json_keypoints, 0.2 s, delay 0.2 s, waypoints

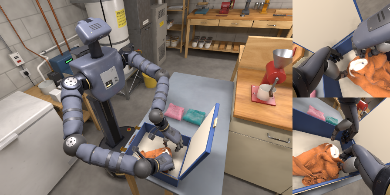R 630 -178 75, -3 17 -98, 35 92 15, 3, tips 16 39 123, 21 58 125, 4 57 126, -13 52 122, -28 53 109. L 618 -83 96, -8 -2 -100, -97 -21 8, 43, tips 15 -18 124, 21 -76 126, 4 -76 125, -12 -76 122, -28 -78 109. Base. Camera 833 -498 854, -50 58 -64, 80 59 -9
{"right": {"points": [633.6, -198.9, 193.0, 626.0, -188.8, 73.1, 634.1, -167.5, 76.6], "thumb": [15.8, 39.2, 123.5], "index": [20.9, 57.8, 125.3], "middle": [3.7, 56.7, 125.5], "ring": [-12.6, 51.7, 121.9], "little": [-27.9, 53.4, 109.2]}, "left": {"points": [627.8, -80.3, 216.0, 587.4, -89.3, 99.0, 648.9, -75.9, 93.8], "thumb": [14.9, -17.7, 124.3], "index": [21.3, -75.9, 125.6], "middle": [4.1, -75.9, 125.3], "ring": [-12.2, -76.2, 121.9], "little": [-27.6, -78.3, 109.2]}, "base": [0.0, 0.0, 0.000]}

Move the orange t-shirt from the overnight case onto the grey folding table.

{"right": {"points": [633.2, -198.3, 192.1, 626.6, -187.3, 72.3, 633.7, -168.8, 75.3], "thumb": [16.4, 47.5, 120.8], "index": [20.5, 52.5, 123.7], "middle": [4.4, 54.5, 123.9], "ring": [-12.6, 51.9, 121.8], "little": [-27.6, 55.0, 109.2]}, "left": {"points": [626.1, -75.2, 211.2, 586.4, -88.0, 94.4, 646.9, -72.4, 89.0], "thumb": [15.0, -17.5, 124.3], "index": [21.3, -75.1, 125.5], "middle": [4.1, -76.0, 125.2], "ring": [-12.1, -75.4, 121.9], "little": [-27.5, -78.5, 109.2]}, "base": [0.0, 0.0, 0.001]}
